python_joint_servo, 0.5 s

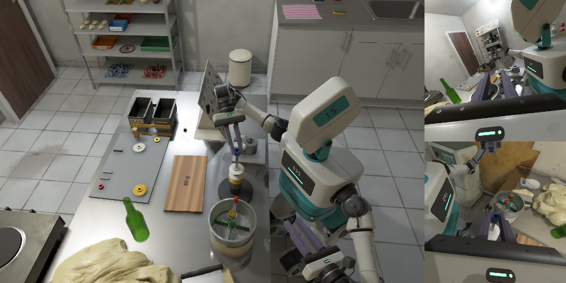R joints 103 70 -54 112 -42 81 -19, 348 -158 293, 16 79 -60, 98 -19 0, 24. L joints 50 57 0 98 -33 89 -46, 361 230 328, -5 -100 -7, -98 6 -18, 32. Torso joints 198. Base. Camera 781 549 1210, -29 -63 -72, -90 44 -3
right.servo_j([1.798, 1.222, -0.939, 1.952, -0.740, 1.422, -0.326])
right.gripper.move(0.024)
left.servo_j([0.867, 1.003, 0.005, 1.703, -0.569, 1.549, -0.807])
left.gripper.move(0.032)
torso.move(0.198)
base.move(0.000, 0.000, 0.000)

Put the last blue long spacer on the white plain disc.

right.servo_j([1.747, 1.264, -0.944, 2.004, -0.744, 1.381, -0.360])
right.gripper.move(0.000)
